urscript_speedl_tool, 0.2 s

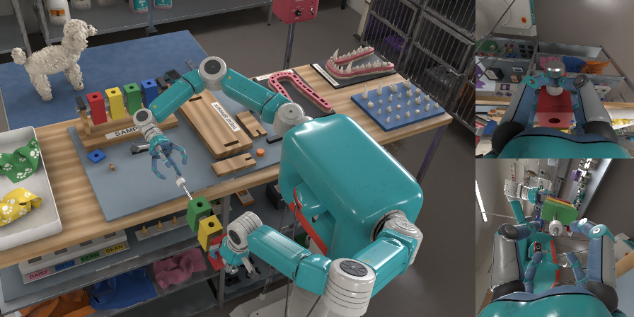R -143 1076 1077, 51 18 -84, 34 85 40, 63, tips 0 -38 123, 38 0 123, 0 39 123, -39 0 123. L 40 1132 778, -15 96 23, -24 19 -95, 36, tips 0 10 121, 10 0 123, 0 -40 122, -40 0 122. Base. Camera 1256, 4 69 73, 100 -6 0

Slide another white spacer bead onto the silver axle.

speedl(in_tool([0.000, 0.000, 0.000, 0.00, 0.00, 0.00]), a=5) # right
rq_move(126) # right
set_thumb([0.000, 0.000, 0.000]) # right
set_index([0.000, 0.000, 0.000]) # right
set_middle([0.000, 0.000, 0.000]) # right
set_ring([0.000, 0.000, 0.000]) # right
speedl(in_tool([0.000, 0.000, 0.000, 0.00, 0.00, 0.00]), a=5) # left
rq_move(212) # left
set_thumb([0.000, 0.000, 0.000]) # left
set_index([0.000, 0.000, 0.000]) # left
set_middle([0.000, 0.000, 0.000]) # left
set_ring([0.000, 0.000, 0.000]) # left
set_base([0.029, 0.000, 0.00])
